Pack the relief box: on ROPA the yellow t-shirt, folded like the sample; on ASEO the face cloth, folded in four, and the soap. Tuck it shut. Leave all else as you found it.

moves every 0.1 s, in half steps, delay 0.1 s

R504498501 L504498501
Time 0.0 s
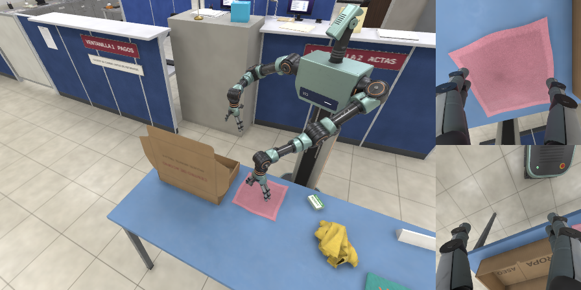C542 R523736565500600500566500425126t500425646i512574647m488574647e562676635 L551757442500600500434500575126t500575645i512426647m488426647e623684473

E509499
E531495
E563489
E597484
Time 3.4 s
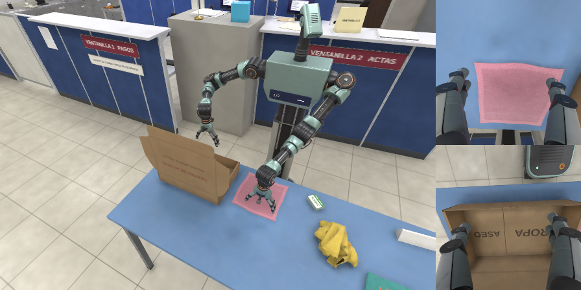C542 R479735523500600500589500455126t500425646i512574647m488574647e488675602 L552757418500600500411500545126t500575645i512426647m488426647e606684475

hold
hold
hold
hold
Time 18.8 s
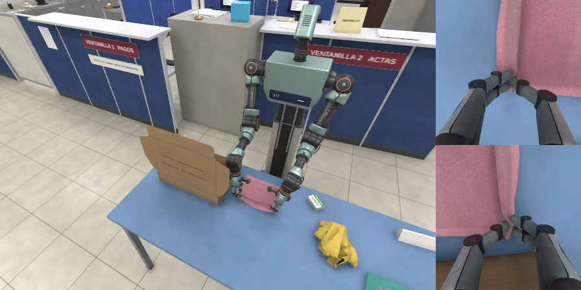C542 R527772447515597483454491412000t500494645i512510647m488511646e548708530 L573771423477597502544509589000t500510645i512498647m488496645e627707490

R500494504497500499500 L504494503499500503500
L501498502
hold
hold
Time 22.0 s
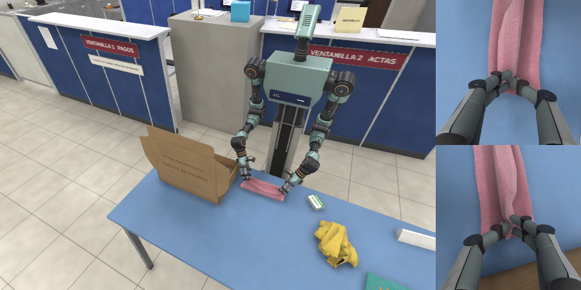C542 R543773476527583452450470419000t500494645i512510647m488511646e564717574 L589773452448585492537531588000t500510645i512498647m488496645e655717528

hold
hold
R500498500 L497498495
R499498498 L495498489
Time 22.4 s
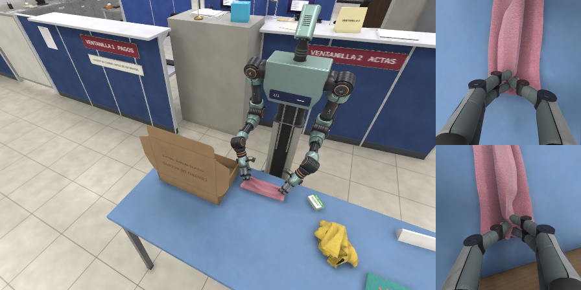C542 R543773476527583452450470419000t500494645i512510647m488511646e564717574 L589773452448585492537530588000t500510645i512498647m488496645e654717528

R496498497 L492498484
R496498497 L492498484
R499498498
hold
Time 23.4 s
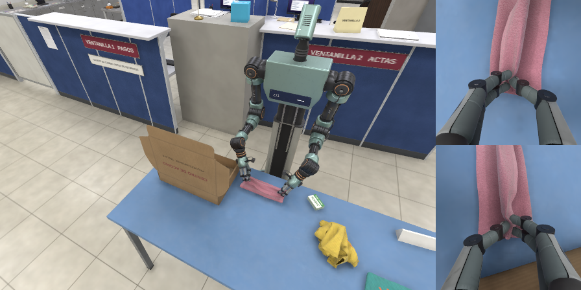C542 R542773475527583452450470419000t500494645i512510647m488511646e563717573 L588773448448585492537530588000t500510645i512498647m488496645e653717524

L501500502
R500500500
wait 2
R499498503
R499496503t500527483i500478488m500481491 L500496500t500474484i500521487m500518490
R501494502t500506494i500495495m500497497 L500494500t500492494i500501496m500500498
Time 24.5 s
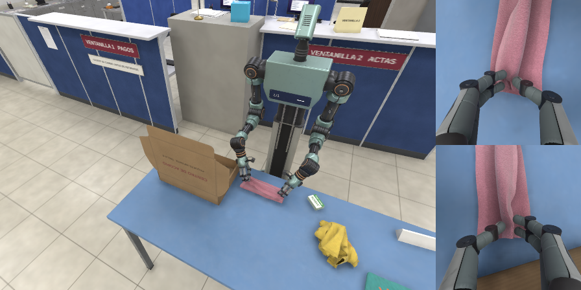C542 R542772475527583452450470419023t500481645i512520646m488522646e563717573 L588772448448585492537531588020t500520645i512484646m488482646e653717524

R500490500t500495500i500505500m500504500 L501492502t500505500i500492500m500493500
R500490500t500501500 L501492502
R500492500 L500492500t500499500
R501492502 L500492500
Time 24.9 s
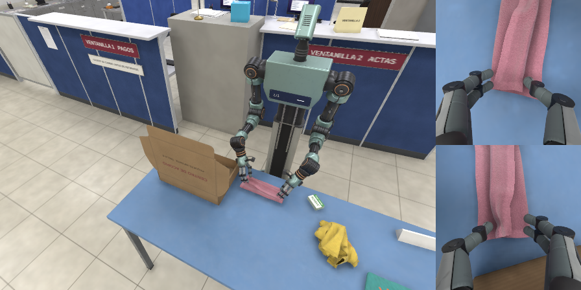C542 R542770474527583452450470419052t500465645i512534646m488534646e563717573 L588771448448585492537531588051t500535645i512467646m488467647e653717524

R501492502 L500492500
R501492502 L500492500
R500492500 L500492500
R500492500 L501492502
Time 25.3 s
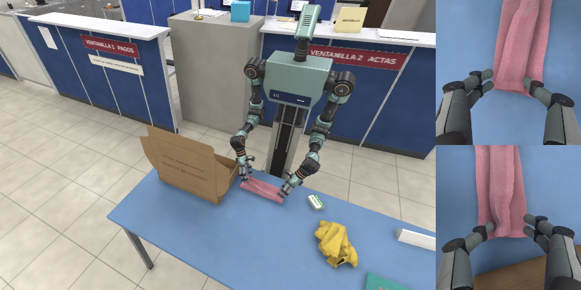C542 R542769474527583452450470419051t500465645i512533647m488533646e563717573 L587769447448585492537531588050t500534645i512467647m488467646e653717523

R500492500 L501492502
R500492500 L501492502
R500494500 L500492500
hold
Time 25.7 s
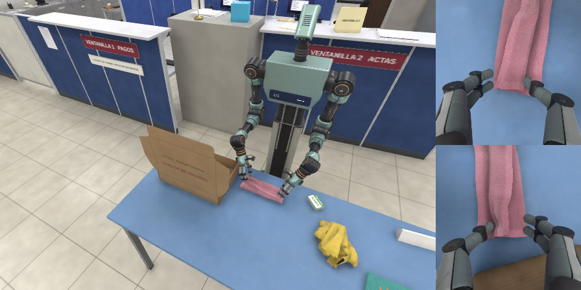C542 R542768474527583452450470419051t500465645i512533647m488533646e563717572 L587768447448585492537530588050t500534645i512467647m488467646e653717523

hold
hold
R502496495503498496500t500505500i500495500m500495500 L493498499503500501500t500495500i500505500m500505500
R503494487504498496500 L487496497507502501500
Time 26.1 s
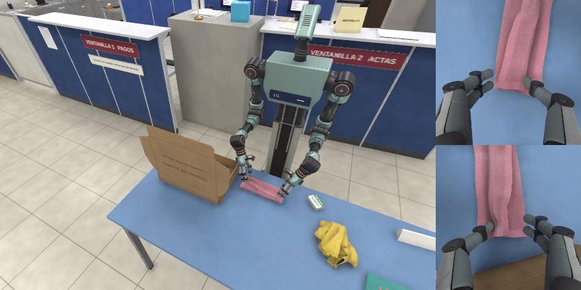C542 R542768474528583452450470419051t500466645i512533647m488533646e563717572 L587767447448585492537530588050t500534645i512467647m488467646e653717523

R503496483506498495500t500505500i500495500 L484496495509502500500t500495500i500505500m500505500
R505496484505498493500t500505500i500495500m500495500 L484494495509502500500t500495500i500505500m500505500
R505496484505496493500t500505500i500495500m500495500 L485496496509504500500t500495500i500505500m500505500
R504496487505496493500t500505500i500495500 L485496496509504500500t500495500i500505500m500505500
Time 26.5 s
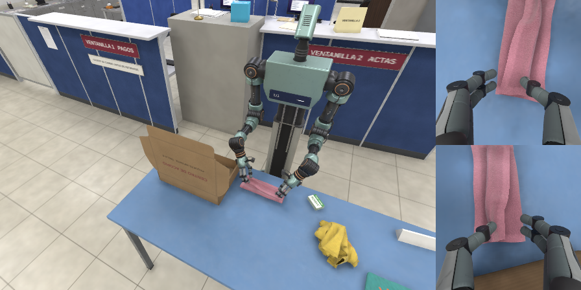C542 R543767470533584456450476417038t500472645i512527647m488527646e561717567 L584767446448585499538525589038t500528646i512473647m488473646e650717519

R505496484506496490500t500505500i500495500m500495500 L484496495511502499500t500495500i500505500m500505500
R505496484506496490500t500505500i500495500m500496500 L484496495512502501500t500495500i500505500m500505500
R503496483507496492500t500505500i500495500m500496500 L484498495513504500500t500495500i500505500m500505500
R504498485509498491500t500505500i500495500m500496500 L487498496513504500500t500495500i500505500m500505500
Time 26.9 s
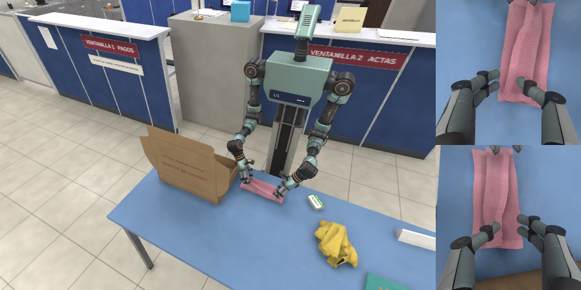C542 R544766466539583461451483414027t500478645i512521647m488522646e557717561 L580767445448585507540517590026t500522645i512479647m488479646e647717513

R503498487508496489500t500505500i500495500m500496500 L487498497513504498500t500495500i500505500m500505500
R502498490508496489500t500505500i500495500m500496500 L490498498511504499500t500495500i500505500m500505500
R503498492507496492500t500505500i500495500m500496500 L490498498512504501500t500495500i500505500m500505500
R504500494505498493500t500505500i500495500m500496500 L493500499509502500500t500495500i500505500m500505500
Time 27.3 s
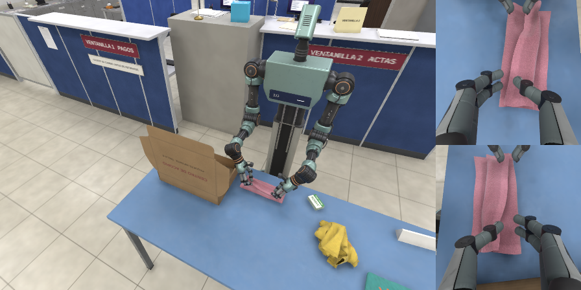C542 R544766464546583468453492412016t500484645i512516647m488518646e553716555 L577767444449584516543509590014t500516645i512485647m488484647e644716506

R504506496t500504500i500495500m500496500 L496506500506502499500t500496500i500505500m500505500
R504512498m500496500 L498512501t500496499i500503499m500503499
R503516501m500496500 L498516501t500488494i500509496m500509496
R501518502t500502499i500498499m500499499 L499518503t500500501i500501500m500501500
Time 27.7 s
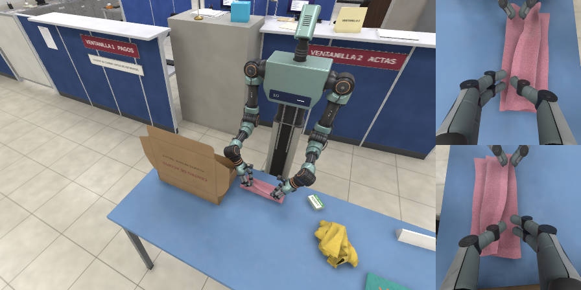C542 R545769463548582469453495412007t500488645i512511647m488513646e551716552 L576769444449584520544505590004t500510645i512490646m488489646e643715503

R500516500500500500500t500508497i500494498m500495498 L499516503t500503501
R501514502t500502500i500499500m500499500 L501514502t500506503
R501508502t500505498i500496498m500495499 L501508502
Rt500496502i500503501m500500501
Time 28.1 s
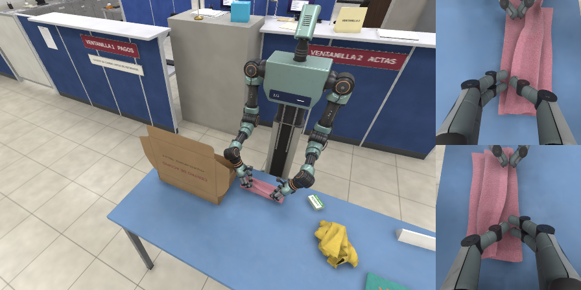C542 R545772462549582470453495412000t500493644i512508646m488510646e551716552 L576772444449584520544505590003t500511645i512491646m488490646e643715502

Rm500500501
hold
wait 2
R501500502 L500500500
R501504502 L500504500
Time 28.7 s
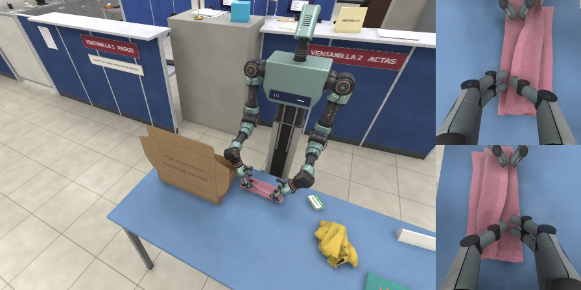C542 R545772463549582470453495412004t500489646i512510646m488510647e551716552 L576772444449584520544505590004t500511646i512490646m488490646e643715502

R501508502 L501506502
R500508500 L501508502
R500506500 L501508502
R501506502500498500500 L501508502
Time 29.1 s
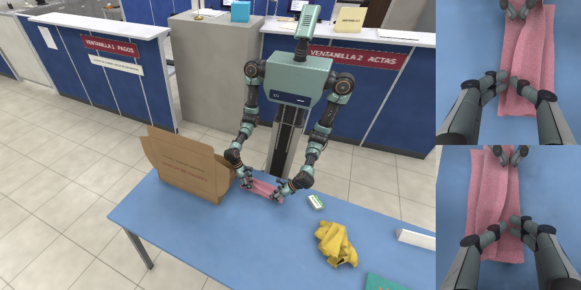C542 R545774462549582470453495412004t500489646i512510646m488510647e550716552 L576774444449584520544505590004t500511646i512490646m488490646e643715502

R501508502 L501508502
R501508502 L501508502
R501506502 L501506502
R501498502 L501498502
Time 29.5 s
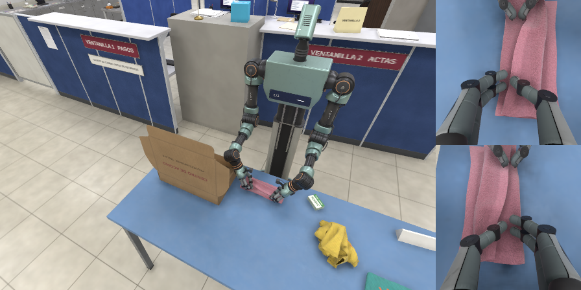C542 R545776462549582470454495411003t500489646i512510646m488509646e550716551 L576776444449584520544505590004t500511646i512490646m488490646e643715502

Lm500500501
Rm500501501
hold
hold
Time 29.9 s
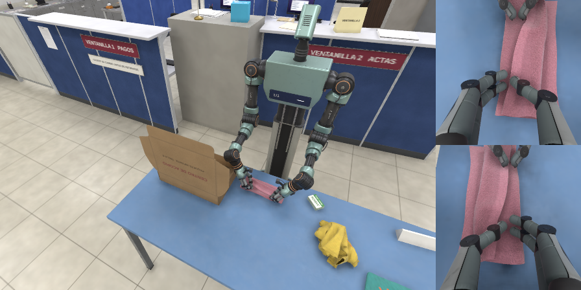C542 R545775462549582470454495411003t500489646i512510646m488509646e550716551 L576775444449584520544505590004t500511646i512490646m488490647e643715502

hold
Rt500496500i500504500m500505501 Lt500504500i500496500m500495500
R502500504t500487500i500512500m500516500 L503500505t500514500i500487500m500485500
R504500507t500481500i500518500m500525499 L504500507t500524499i500481500m500476499
R505500506498502501500m500527499 L504500507t500524499m500475499
R505500506m500522499 L504500507498500501500t500519498m500485499
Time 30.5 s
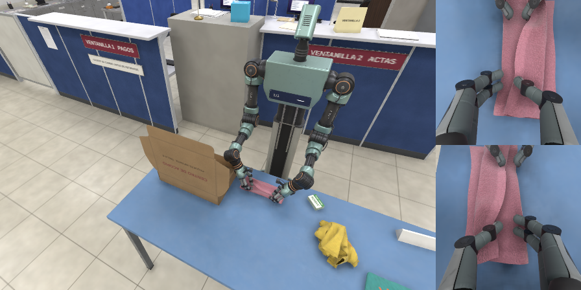C542 R545776463549582470454495411023t500479646i512519646m488519646e550716552 L576776444449584520544505590024t500522645i512481646m488479647e643715502

R504500507m500515499 L504500507t500512499m500498500
R504500507i500502500m500509500 L504500509t500507500m500505501
R504500507t500502500i500499500m500506501 L504500507t500503501
R505500506497500499500t500509498i500493499m500493501 L504500507t500499501
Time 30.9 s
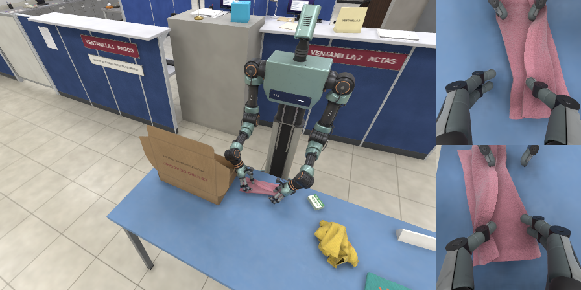C542 R546776464548582469453494412047t500471646i512528646m488540645e552716553 L577776445449584519544506590053t500539644i512471646m488467646e644716504

R506502508t500517495i500487497m500484499 L504500507498500501500t500497501
R504502509t500522492i500483495m500478497 L503500510t500496502
R504502507t500514495i500488497m500484498 L503500510t500496502
R504500507t500504500i500495500m500492500 L504502507t500497501
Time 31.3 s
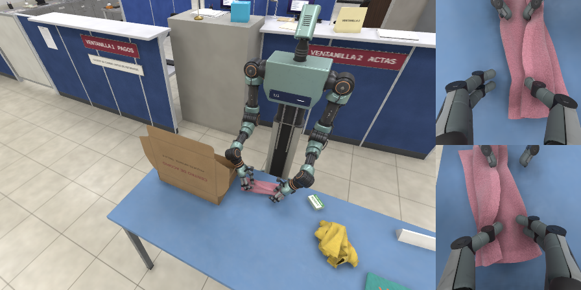C542 R547776465549581468453493412021t500486641i512517644m488529645e552716555 L577776447449584519544507590048t500535645i512471646m488471647e644716505

R505500506500502500500t500497503i500500502m500498501 L504502507t500497501
R505502506t500495504i500502502m500500501 L502500508498498501500
Rt500496503m500500501 Lt500499501
R502502504500500500500t500496502i500502501m500501501
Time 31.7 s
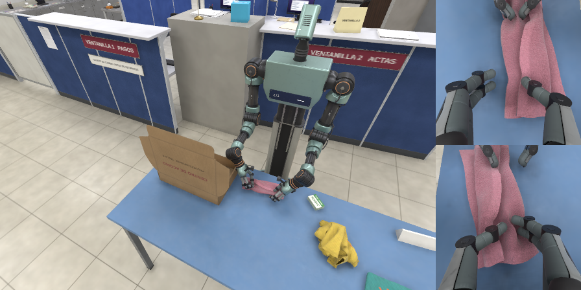C542 R547776466548581467452493412012t500489642i512513644m488523645e553717556 L578776448449584519543507590042t500530646i512471646m488471647e645716507

R502502504t500497502m500501501
Ri500502501
Rt500498501m500501501 Lt500501500
Rt500498501i500501501
L500494500504502498500t500510500i500492500m500493500
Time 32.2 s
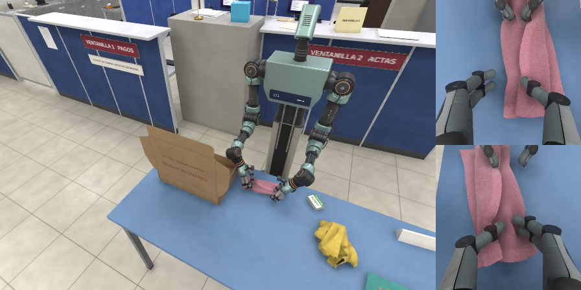C542 R547776467548581467452493412017t500485644i512515646m488524645e554717557 L578776448448584518543507590041t500529646i512471646m488471647e645716507

Rm500501501 L500488500510504497500t500513500i500491500m500491500
L499484498514504497500t500514500
L499482498514506497500t500510499
L499482503515506495500t500501500
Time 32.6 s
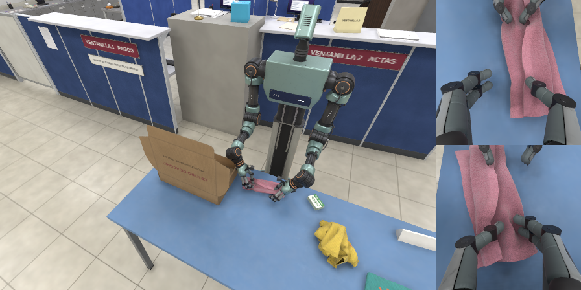C542 R547776467548581467452493412019t500485645i512516646m488524646e554717557 L578774448450583524545501589059t500540646i512464646m488464647e644716504

L497482508515506495500t500497500
L494484514513504495500t500495500
L494488519512504496500
L492490520510504497500
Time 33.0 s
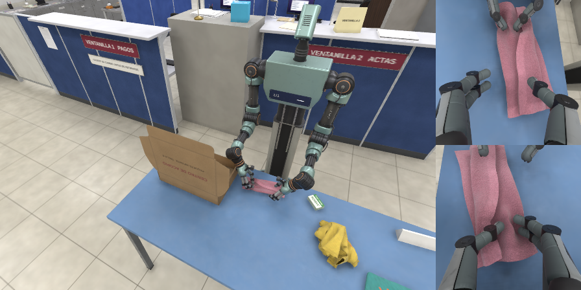C542 R547776467548581467452493412019t500485645i512516646m488524646e554717557 L577771450454582535548490587062t500541646i512462646m488462647e641714499

L492492520510502497500
L494494519510502497500
L495494521510502497500
L492494520508504498500
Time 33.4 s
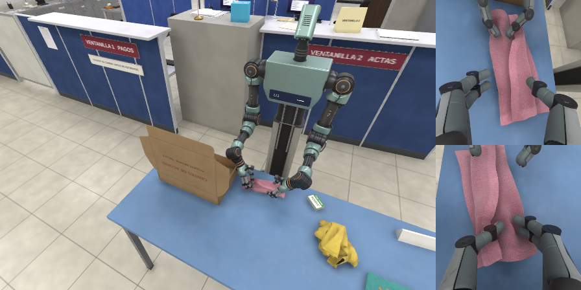C542 R547776467548581467452493412019t500485645i512516646m488524646e554717557 L576769454457580542550482585060t500539645i512462646m488462647e639714499

L493494521508504498500
L495494521512504496500
L494494519514504497500
L494500514512504496500
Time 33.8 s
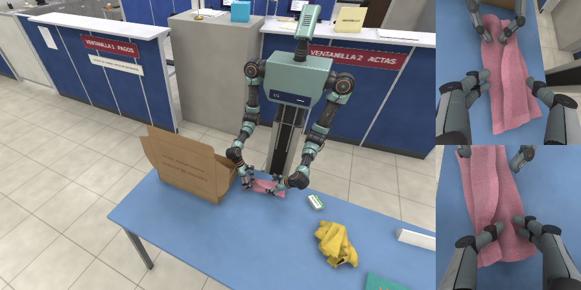C542 R547776467548581467452493412019t500485645i512516646m488524646e554717557 L574768458460577549552475582060t500539645i512462646m488462647e637713499

L497510513
L500516509502500499500
L503520505
L503516501
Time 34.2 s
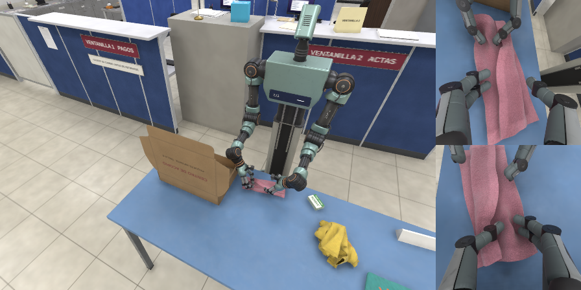C542 R547776467548581467452493412019t500484645i512516646m488524646e554717557 L573770461462575554552470580060t500539645i512462646m488462647e635712497

hold
L501500502
L501500502
hold
L502500504
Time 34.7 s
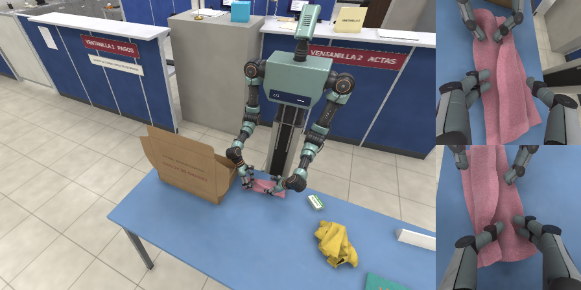C542 R547776467548581467452493412019t500484645i512516646m488524646e554717557 L574772461462575554552470580060t500539645i512462646m488462647e635712497

L504498509
L506498513
L507498514
L507500514
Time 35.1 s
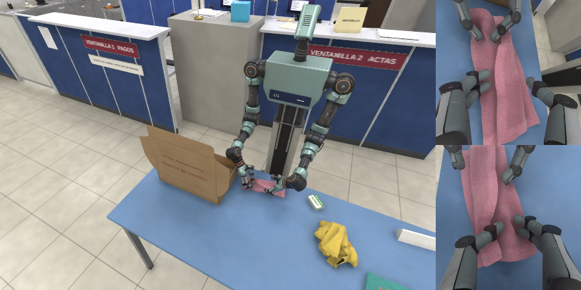C542 R547776467548581467452493412019t500484645i512516646m488524646e554717557 L574772462462575553552470580060t500539645i512462646m488462647e636713499

L507500514
L507500514
L507498514
L506498513m500501500
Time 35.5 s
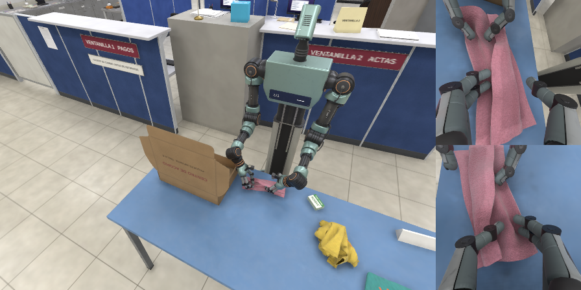C542 R547776467548581467452493412019t500484645i512516646m488524646e554717557 L576772465462575554552470580061t500539645i512462646m488461647e637714502

L506500513
L506498513
L507498514
L505498511m500502500
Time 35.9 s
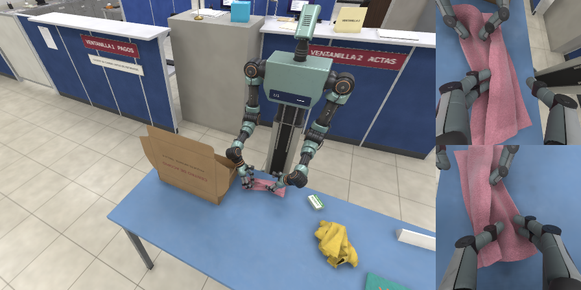C542 R547776467548581467452493412019t500484645i512516646m488524646e554717557 L577772468462575553552470580061t500539645i512462646m488461647e638715504

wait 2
L501500502
hold
L503496505
L507492510500498500500
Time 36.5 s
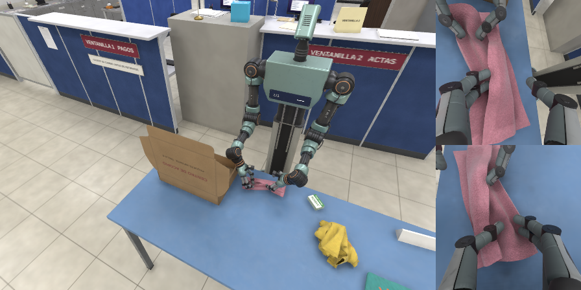C542 R547776467548581467452493412019t500484645i512516646m488524646e554717557 L577772468462575554552470580060t500539645i512462646m488462647e638715506

L509490513
L509490513503500501500
L507492514505500502500
L507492514505500502500m500500499
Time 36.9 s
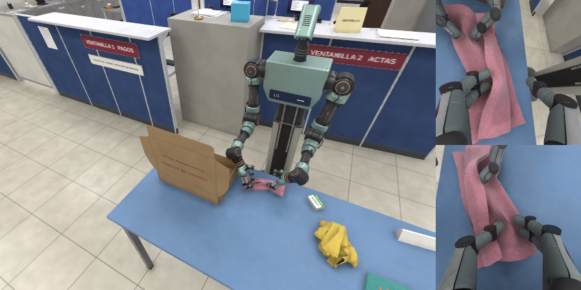C542 R547776467548581467452493412019t500484645i512516646m488524646e554717557 L579770471461575554552469580060t500539645i512462646m488462647e640715508

L509494513506502499500m500499500
L510494515507502501500
L509494513505502502500
L510494515505502502500m500501500
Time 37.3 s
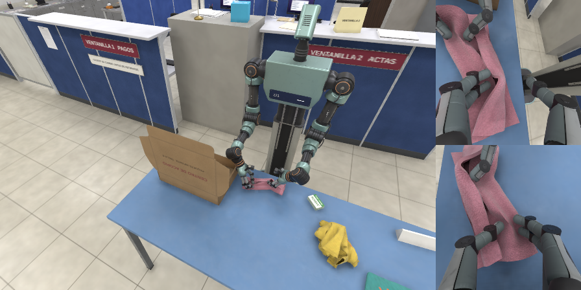C542 R547776467548581467452493412019t500484645i512516646m488524646e554717557 L580769474461572557553466578061t500539645i512462646m488461647e641716509

L510496515505500502500
L510498515504500500500
L510498515m500502500
L509498518502500499500
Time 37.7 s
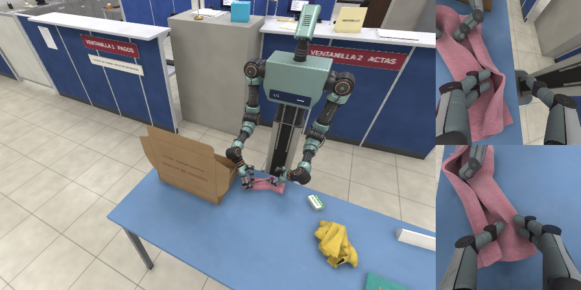C542 R547776467548581467452493412019t500484645i512516646m488524646e554717557 L582768477461569560553464576061t500539645i512462646m488461647e643716511

L509500518m500501500
L510500515
L510500515
L511500517
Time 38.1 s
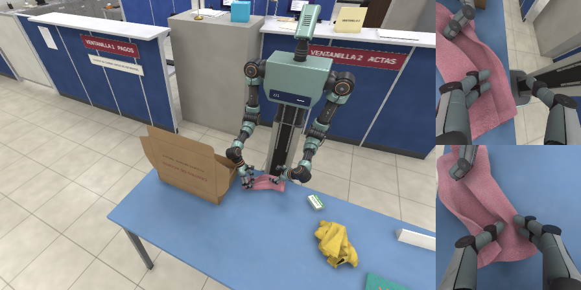C542 R547776467548581467452493412019t500484645i512516646m488524646e554717557 L584768480461569561553463576060t500539645i512462646m488462647e644717514

L509500518
L508502516
L508502516
L508502516
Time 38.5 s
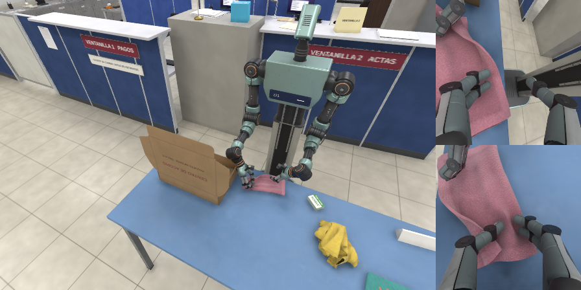C542 R547776467548581467452493412019t500484645i512516646m488524646e554717557 L586769483461569561553463576060t500539645i512462646m488462647e645717518

L506502513
L503500505
hold
hold
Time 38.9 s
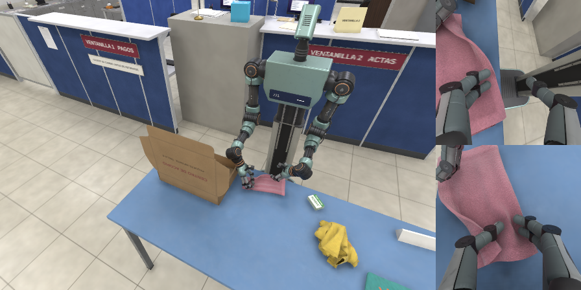C542 R547776467548581467452493412019t500484645i512516646m488524646e554717557 L587769485461569561553463576060t500539645i512462646m488462647e646717520

Rt500479501
Rt500470503
Rt500471502
Rt500479501
Rt500484500
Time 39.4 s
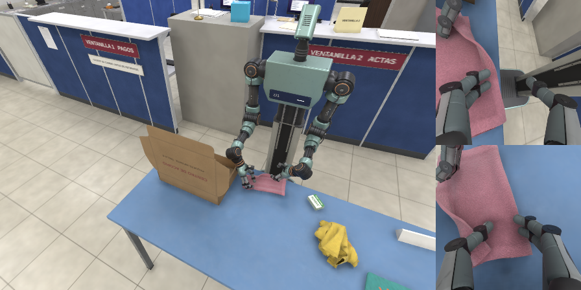C542 R547776466548581467452493412040t500462647i512516646m488523646e554717557 L587769486461569561553463576060t500539645i512462646m488462647e646717520

Rt500486500
Rt500488500
Rt500490500
Rt500491500
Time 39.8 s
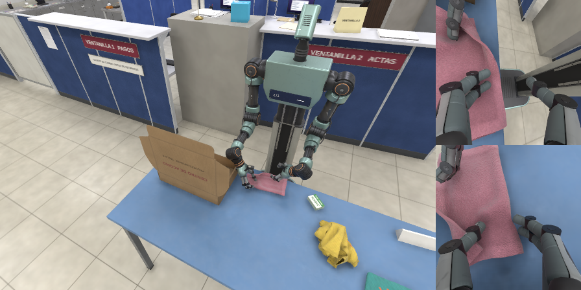C542 R547776466548581467452493412054t500450648i512516646m488525646e553717556 L587769485461569561553463576060t500539645i512462646m488462647e646717520

Rt500491500
Rt500491500
Rt500491499
Rt500491499
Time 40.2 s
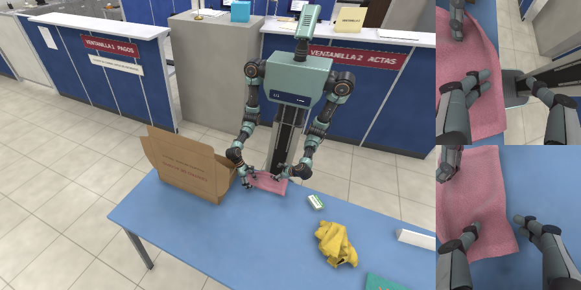C542 R547776466549581468452494412061t500442648i512516646m488525646e553717556 L587769485461569561553463576060t500539645i512462646m488462647e646717520

Rt500491499
Rt500491499
Rt500491498
Rt500491497
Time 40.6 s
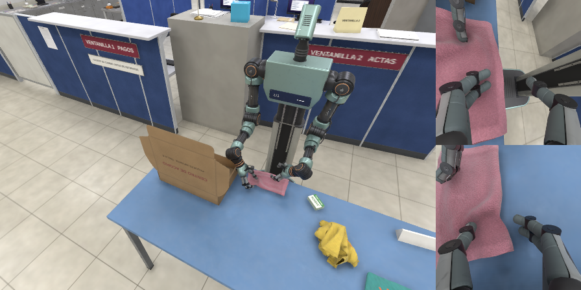C542 R547776466549581468452494412070t500434648i512516646m488525646e553717556 L587769485461569561553463576060t500539645i512462646m488462647e646717520

Rt500490497
R500492504t500505499i500522500m500513500 L504488498496500502500t500507500i500493500m500493500
R498462505t500521500 L512462492487496505500t500512500i500487500m500488500
R495438507496496504500t500521500 L520448486480494505500
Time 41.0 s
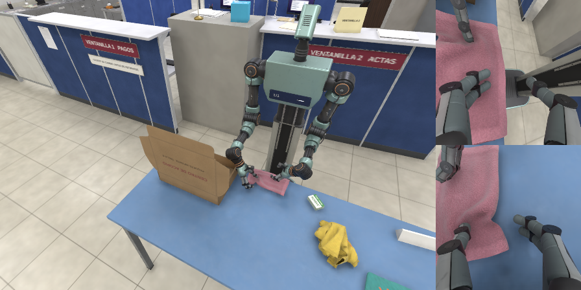C542 R547776467549581468452494412081t500426645i512519647m488527646e553717556 L587769485461569560553464576062t500540645i512461646m488461647e646717520

R493438508494488510500t500519499 L524456481479496499500
R491448509494480514500t500516499i500503500 L524468477481498494500
R488456508493476517500t500505500i500498500m500498500 L523478470483500493500
R488460511494476519500t500511500i500491499m500492499 L526482467485500492500m500499500
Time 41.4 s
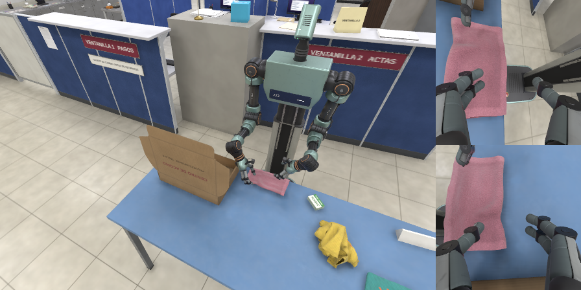C542 R546764468546583469460488409069t500452645i512538646m488537646e555717557 L592760481459577548551476583084t500551645i512450646m488451647e650717524

R487464513494476519500t500505500i500501500m500501500 L529484468484498490500
R487466518494476519500 L529484470484498490500
R485468519492474520500t500502500 L531486469484500490500
R486474521493474517500 L529488468484500490500
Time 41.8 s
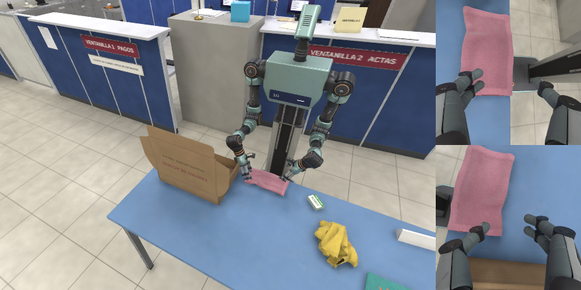C542 R542756471539588472478479405059t500460645i512536646m488536646e556717557 L598757473464585538549482585084t500551645i512450646m488450647e653717522

R485478519493476517500 L529490468484500490500
R484482517494476519500 L527492469487498491500
R484486517494476519500 L526490471485498492500
R484488517494476519500 L525490474485500492500
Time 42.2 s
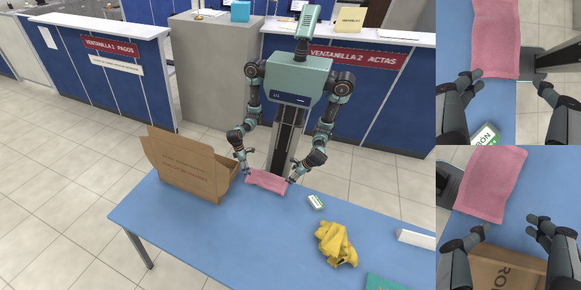C542 R539752475532591474500473404060t500461646i512538646m488538646e557717558 L604755466470591528547488587084t500551645i512450646m488450647e656718519

R484492517497474517500 L522492478487500491500
R484494517499472516500 L522492478489498492500
R481494516501474515500 L521492478490498494500
R481494516501472515500 L522490478488500495500
